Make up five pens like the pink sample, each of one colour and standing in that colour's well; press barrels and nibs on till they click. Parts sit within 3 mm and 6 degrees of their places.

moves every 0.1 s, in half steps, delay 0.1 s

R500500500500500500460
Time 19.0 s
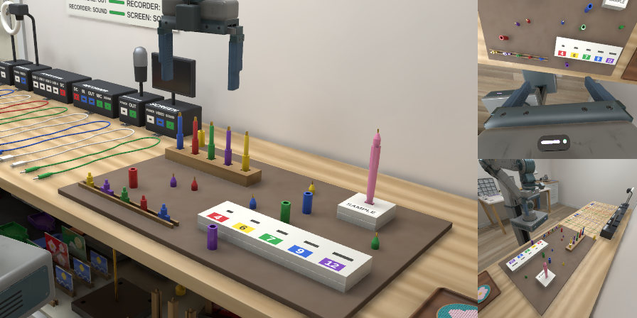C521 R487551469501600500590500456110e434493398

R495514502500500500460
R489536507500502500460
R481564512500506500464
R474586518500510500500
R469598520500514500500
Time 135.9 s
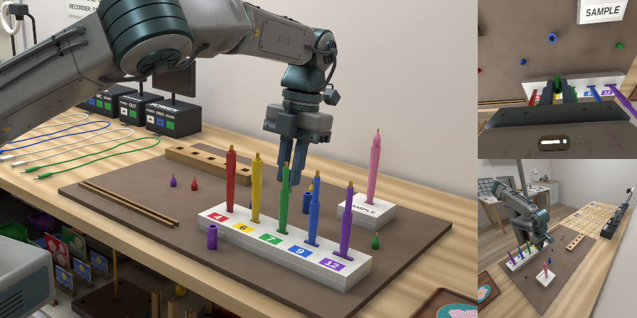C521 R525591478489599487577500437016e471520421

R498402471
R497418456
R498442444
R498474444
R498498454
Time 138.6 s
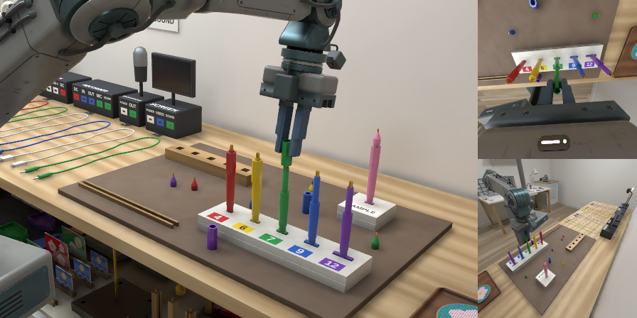C521 R523577460489598487577500437016e463512409

R500510500
R498506499
hold
hold
R499516502
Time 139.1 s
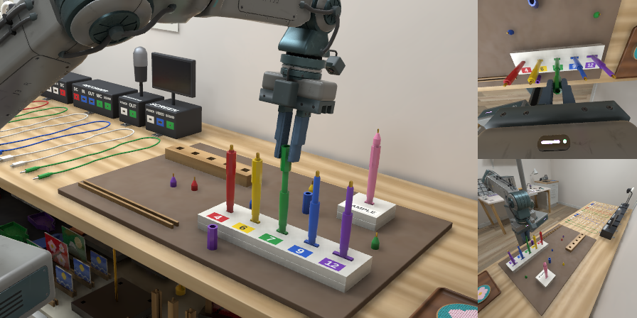C521 R522579460489598487577500437016e463513409

R502532501
R502540501
R500538500
R498528499
R498516499
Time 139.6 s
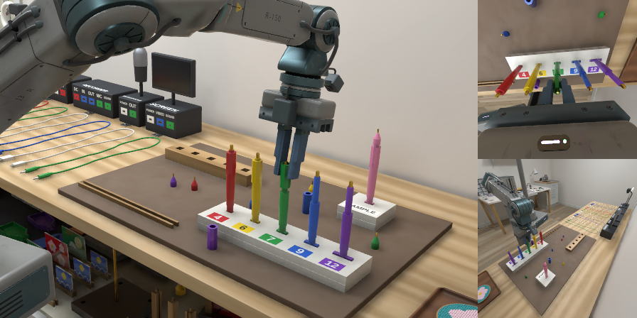C521 R522587460489598487577500437016e465516408

R500506500
hold
hold
hold
R500500500500500500518
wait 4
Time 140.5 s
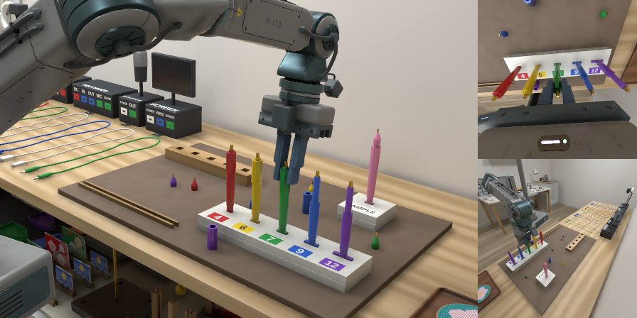C521 R523588460489598487577500437016e466516408

hold
hold
hold
R500488500
R500464500
R500438504
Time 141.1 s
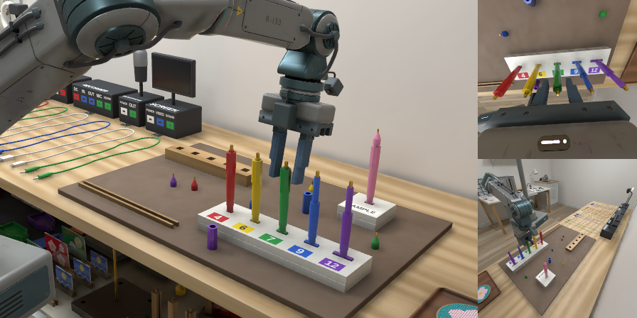C521 R523585460489599487577500437034e465515408

R503414510
R512438530503500499500
R522498555506500496500
R531552571507500494500
R532574574507500492500
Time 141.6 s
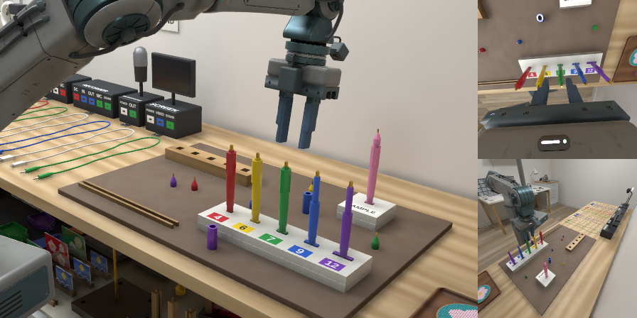C521 R527578470491599490577500437034e468516415

R531576571510500491500
R529578571512500492500
R530578569510500491500
R528574568509500493500
R523562558507500494500
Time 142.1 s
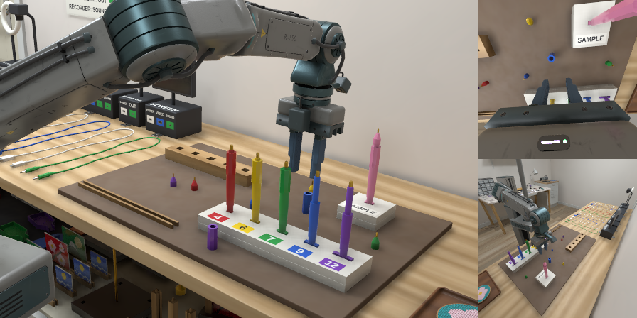C521 R534598489498600498577500437034e476529425

R519548541
R510528525
R505510510
hold
hold
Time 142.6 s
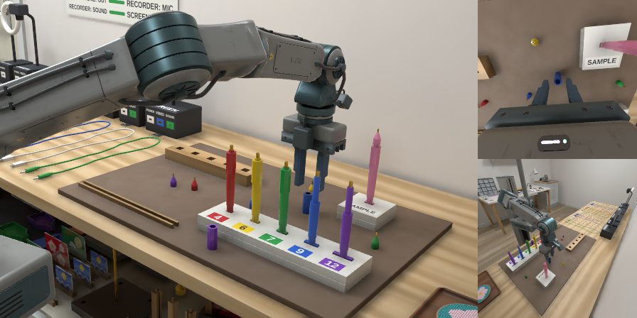C521 R537605495500600500577500437034e479534430

R498500499
R498506499
R500516500
R501524498
R501530498
R500530500
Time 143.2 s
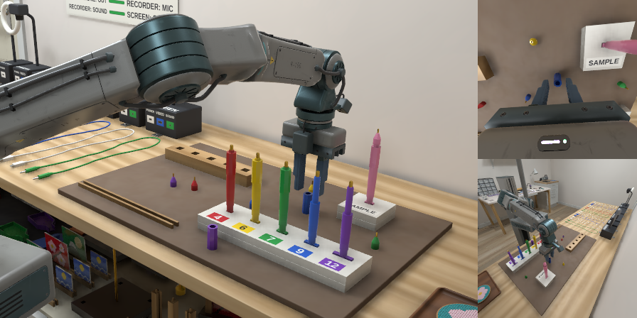C521 R537609495500600500577500437034e480536430

R500526500
R500518500
R500510500
R500506500
hold
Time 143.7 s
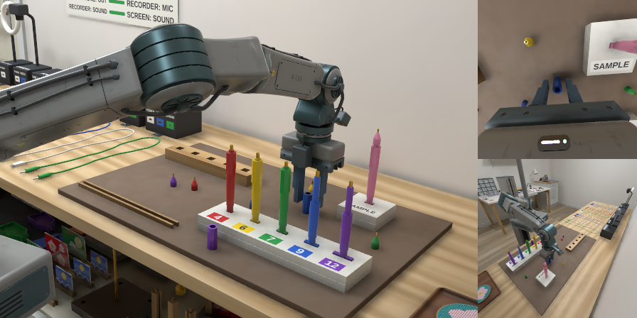C521 R537614495500600500577500437034e481538430

hold
R498500499500502500466
hold
hold
R500498500
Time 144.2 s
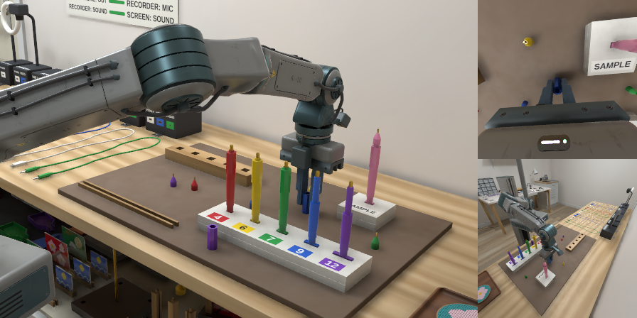C521 R537615495500600500577500436016e481538429

hold
hold
R500500500
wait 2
R499480491e493482495
R499456480
R499430463
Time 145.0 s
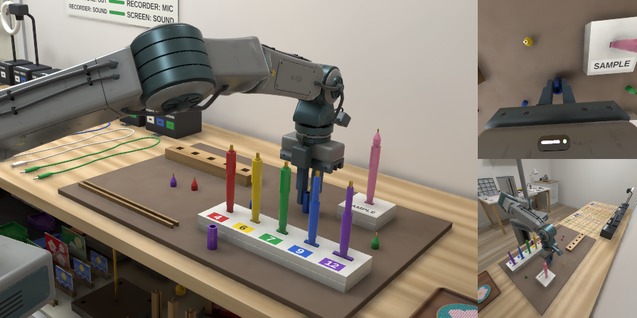C521 R537612494500600500577500436016e479534428

R497418452
R498412442
R495414438
R496418437
R496418437
